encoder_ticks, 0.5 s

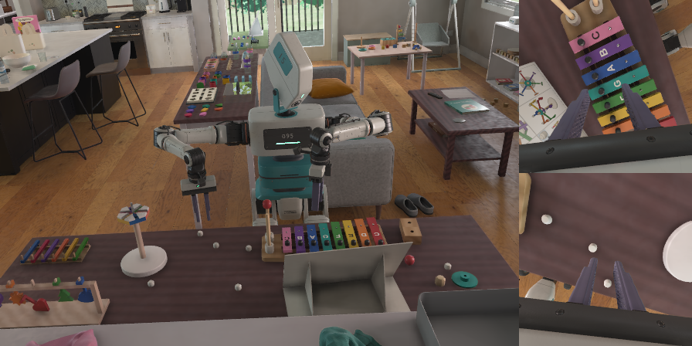R joints 115 65 -108 103 -79 92 26, 440 -350 889, 0 0 -100, 19 -98 0, 29. L joints 113 23 -98 82 113 -92 -49, 495 87 960, 0 -6 -100, -96 29 -2, 57. Torso joints 249. Base. Camera 1961 -49 1830, -89 -4 -45, -1 100 -7
3355,2785,822,3220,1150,3099,2341,29,3336,2313,935,2976,3332,1005,1485,57,249,0,0,2048

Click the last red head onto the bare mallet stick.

3355,2785,822,3221,1150,3098,2341,29,3300,2460,887,2955,3294,1023,1358,57,249,0,0,2048
